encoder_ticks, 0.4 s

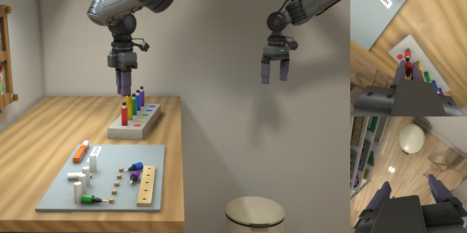R joints -58 12 -4 122 -8 -64 29, 80 -250 140, 0 0 -100, -17 -99 0, 94. L joints -4 35 -16 98 -78 -57 172, 309 294 147, 0 -1 -100, 96 -27 0, 18. Torso joints 697. Base. Camera -761 1309 437, 63 -74 -25, -76 -65 0
1393,2186,2008,3439,1957,1325,2380,94,1999,2445,1863,3168,1160,1400,4008,18,697,0,0,2048

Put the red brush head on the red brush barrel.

1393,2185,2009,3439,1955,1325,2380,94,1926,2150,2194,3157,1106,1150,4013,12,696,0,0,2048
